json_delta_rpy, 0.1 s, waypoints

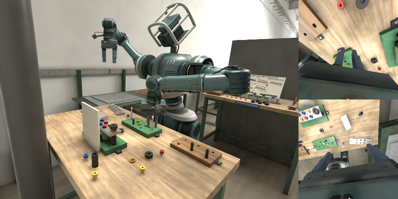R 324 -263 376, 0 0 -100, 0 -100 0, 110. L 340 155 97, -12 -13 -98, 71 -71 0, 24. Base. Camera 854 651 402, -68 -69 -25, -72 69 5

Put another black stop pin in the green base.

{"right": {"position": {"x": -0.2, "y": 0.0, "z": 0.1}, "rotation": {"roll": -0.1, "pitch": 0.0, "yaw": 0.0}}, "left": {"position": {"x": -23.5, "y": 75.9, "z": 4.4}, "rotation": {"roll": 0.4, "pitch": 0.0, "yaw": 0.0}}, "base": {"forward": -0.6, "left": -0.2, "turn_left": 0.0}}
